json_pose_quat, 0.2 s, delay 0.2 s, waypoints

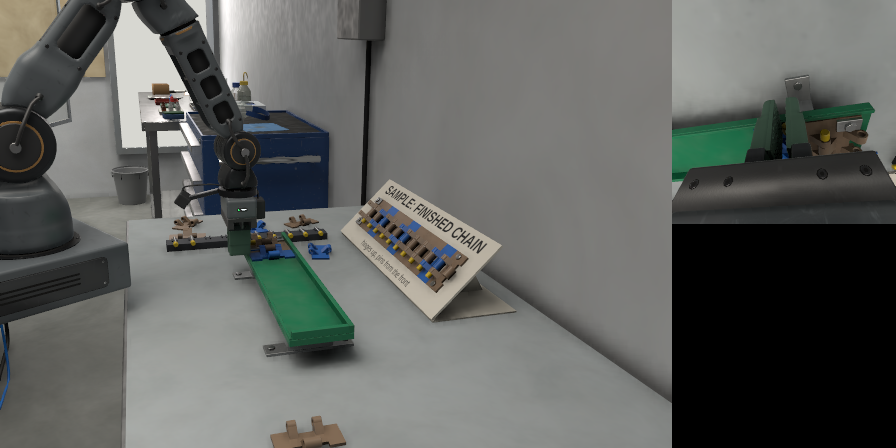R 393 -120 67, -1 0 -100, 49 87 0, 8. Base. Camera -300 -1019 459, 70 65 -29, 69 -72 2
{"arm": {"position": [0.393, -0.120, 0.067], "rotation": [0.003, -0.253, -0.968, -0.001], "gripper": 0.008}, "base": [0.000, 0.000, 0.000]}

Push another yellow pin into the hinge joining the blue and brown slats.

{"arm": {"position": [0.414, -0.132, 0.068], "rotation": [0.003, -0.251, -0.968, -0.001], "gripper": 0.000}, "base": [0.000, 0.000, 0.001]}
